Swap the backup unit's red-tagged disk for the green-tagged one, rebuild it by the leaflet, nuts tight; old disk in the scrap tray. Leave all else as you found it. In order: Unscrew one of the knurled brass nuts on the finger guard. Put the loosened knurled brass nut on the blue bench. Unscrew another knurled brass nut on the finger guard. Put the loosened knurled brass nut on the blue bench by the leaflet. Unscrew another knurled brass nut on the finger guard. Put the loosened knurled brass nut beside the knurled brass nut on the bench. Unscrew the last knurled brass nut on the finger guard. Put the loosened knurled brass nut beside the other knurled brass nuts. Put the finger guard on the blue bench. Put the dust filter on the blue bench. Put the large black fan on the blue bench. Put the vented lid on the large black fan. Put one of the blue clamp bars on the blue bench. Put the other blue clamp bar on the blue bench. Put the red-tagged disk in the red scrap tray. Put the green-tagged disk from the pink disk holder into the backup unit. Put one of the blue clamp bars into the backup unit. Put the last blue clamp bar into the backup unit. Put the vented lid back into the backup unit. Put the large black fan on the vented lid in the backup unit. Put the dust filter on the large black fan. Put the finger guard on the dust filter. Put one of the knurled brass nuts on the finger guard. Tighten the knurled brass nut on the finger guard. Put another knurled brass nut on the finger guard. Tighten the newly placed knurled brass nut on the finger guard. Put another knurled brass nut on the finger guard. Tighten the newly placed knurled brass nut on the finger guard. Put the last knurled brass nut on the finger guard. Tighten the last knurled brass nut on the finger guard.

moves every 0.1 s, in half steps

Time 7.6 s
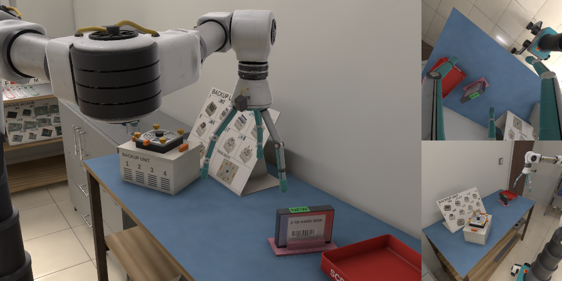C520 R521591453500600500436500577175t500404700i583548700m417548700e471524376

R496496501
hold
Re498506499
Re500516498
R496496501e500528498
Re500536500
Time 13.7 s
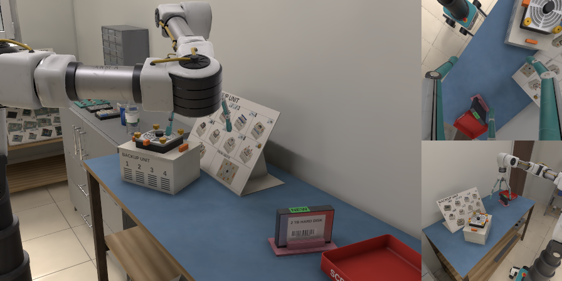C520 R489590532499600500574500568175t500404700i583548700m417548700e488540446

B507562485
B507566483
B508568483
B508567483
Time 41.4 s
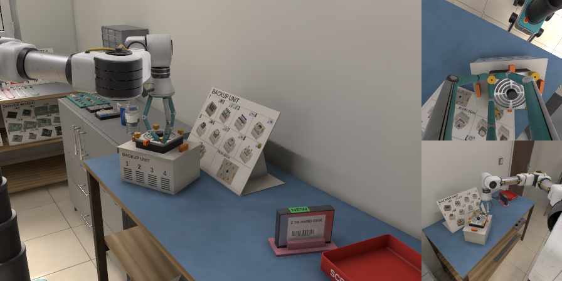C520 R462615568499600500446500584016t500486698i512507698m487506699e449544478

R496496501500354498500e500498498
R496496501500354500500m519493493
R496496501500354500500i484489494
R496496501500354500500e500496498
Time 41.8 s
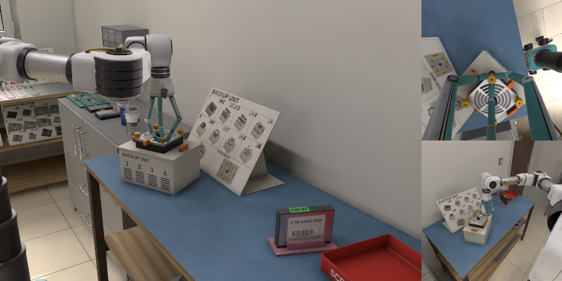C520 R462615569500600500402500518016t500486698i513507699m488507699e449544478

R496494501500354498500
R496494501500354498500t500512496i482490493
R496494499500354500500
R496494499500354500500e499494496
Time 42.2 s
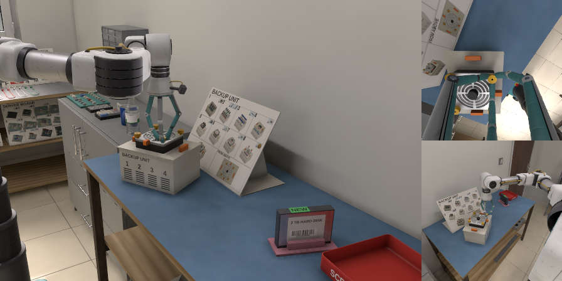C520 R462614569500600500420500440016t500486698i514506699m489508699e449543478

R496494499500354500500
R498492500500362500500i481491492m517491493
R496494501500400500500
R498496500500444500500
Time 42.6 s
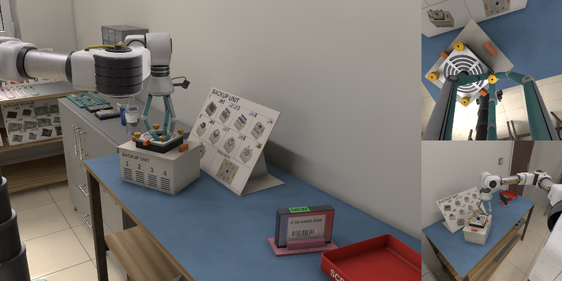C520 R462614568500600500483500401016t500486698i513507699m489508699e449542478

hold
Rt500507498i487494495m511494496
hold
hold
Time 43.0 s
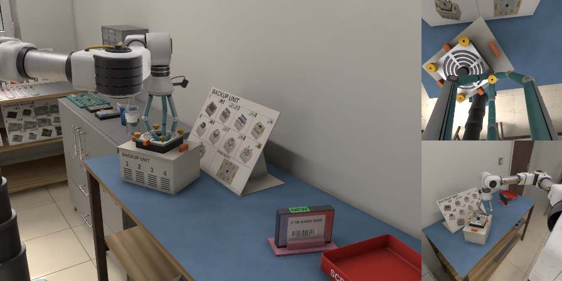C520 R462614568500600500492500400016t500486698i513507699m488507699e449542478

R496490501
R496484501
R496474501
R496470501
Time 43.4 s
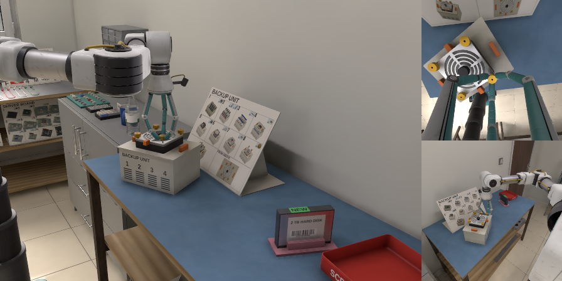C520 R462612568500600500492500400016t500486698i513507699m488507699e449542478

R498470500
R498476500
hold
R496492501
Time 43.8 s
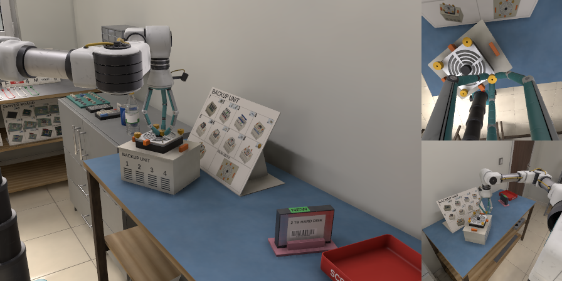C520 R462609568500600500492500400016t500486698i513507699m488507699e449540478

hold
hold
hold
R498494492500514500500
R501492481500532500500
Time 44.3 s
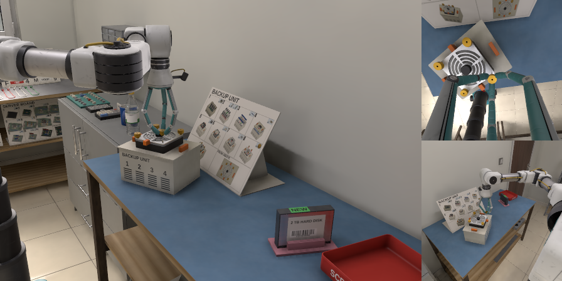C520 R462608568500600500489500401016t500486698i513507699m488507699e449540478

R502490468500554498500e490492468
R504488458500572498500e487490458
R505488447500592500500i486494494e480490447
R508490436500608500500
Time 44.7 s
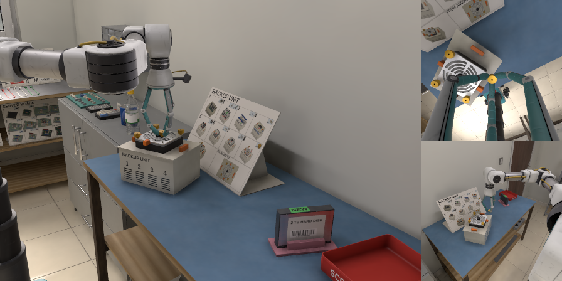C520 R463607561500600500450500414016t500486698i513507699m488507699e448539472

R509494432500614500500i485493494m513494495
R507508432498614500500t501509497i484492494m516493494
R508526436498610500500t501511497i482491493m518492493
R508544436498610500500t501511496i481490492
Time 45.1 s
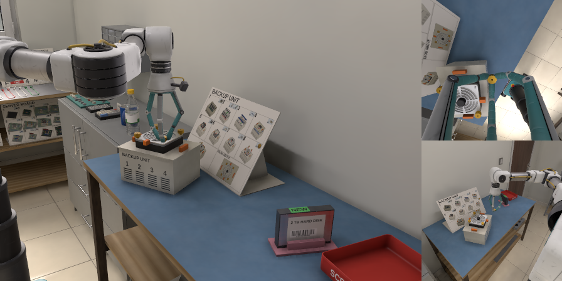C520 R465609550500600500408500461016t500486698i513507698m488507699e443540462

R509568432500616500500t501511496
R508588428500624500500t501511496e463520437
R509604423500632498500
R511610421500636498500
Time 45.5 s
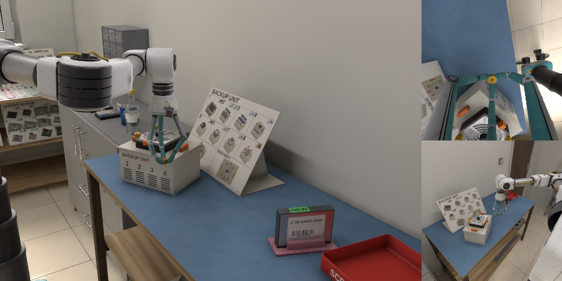C520 R467623538500600500404500529015t500486698i513507698m488507699e438543453

R510614419500640498500
R510614419500638500500
R509608423500630500500
R507596432500616500500
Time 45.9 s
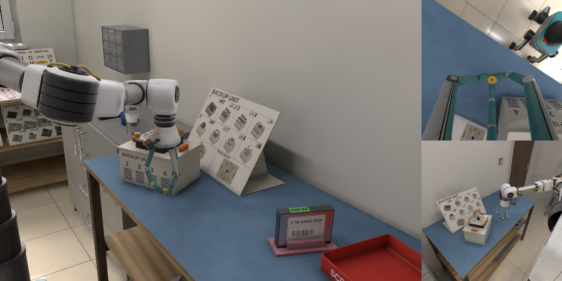C520 R469640526499600500444500583015t500486698i513507698m488507699e432547445

R506580445500592498500
R504564460500570498500
R502548475500542498500t501508498i484491494m515493494
R499534488t501505499i486493495m512495496
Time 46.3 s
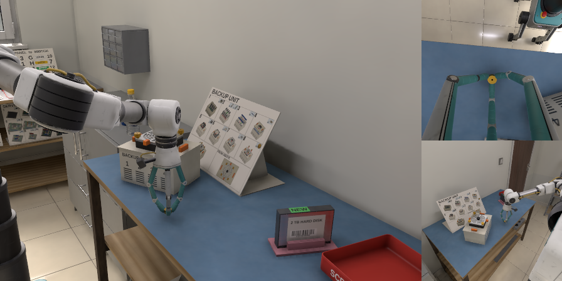C520 R470652519499600500486500599016t500486698i513507698m488507699e429550442

R497522497
R496516501t501506498
Rt501507498
R498506500
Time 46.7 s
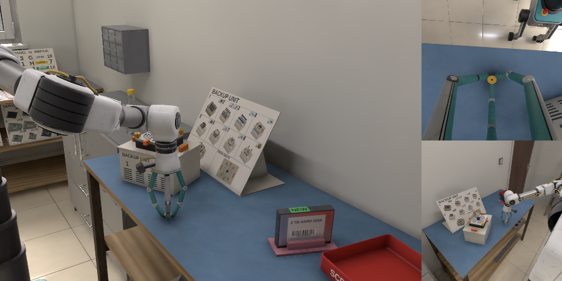C520 R470656518500600500488500599016t500485699i513507698m488507699e429551442

R498502500500502500500
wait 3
Rt501505499i489495496m509496497
Rt500502500i496498499m503499499
Rt500499500i501500500m499500500
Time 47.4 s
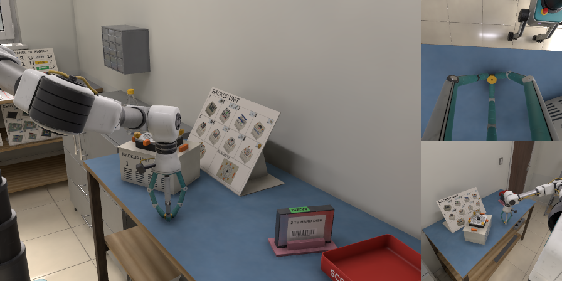C520 R470656518500600500489500599018t500485699i514507699m487508699e429551443

R498494500i501501500m499501500
R496480501t500498500i501501500m499501500e499486496
R497460503t500498500i502501500m498501500
R495438512500510500500t500495500i504502500m495503500
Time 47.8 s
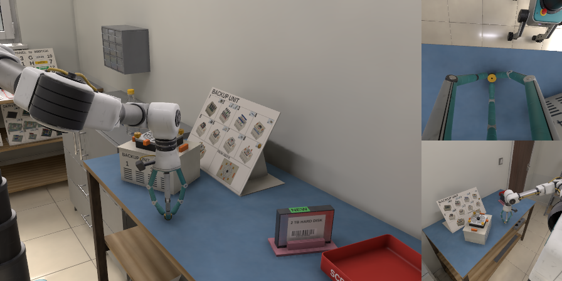C520 R470653518500600500489500599023t500482699i516509699m485509700e429550442

R492424525500522500500i504502500
R487410547500542500500t500497500
R484398564500558500500i501501501
R481386579500570500500
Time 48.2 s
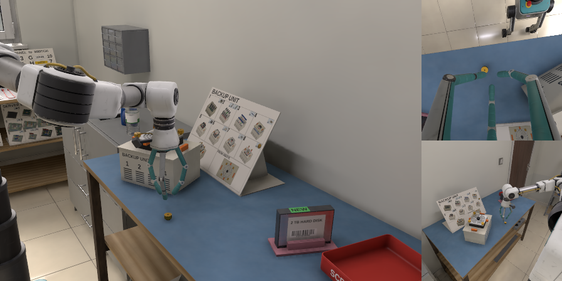C520 R469639525500600500513500599031t500478699i519511699m481511700e431547443

R481378587500578500500
R478374590500580500500
R480376590500580500500e542474557
R479390586500578500500
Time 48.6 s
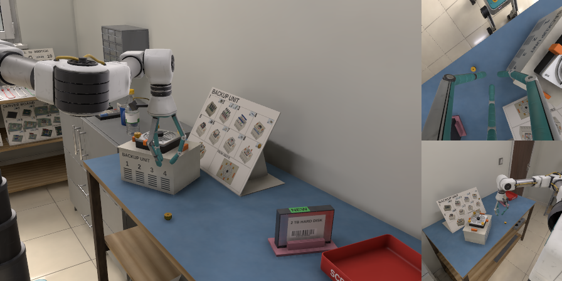C520 R466621538500600500550500587031t500478699i519511700m481511700e437545451

R478406584500576500500
R477428587500580502500
R477446595500588502500
R475468610500602502500
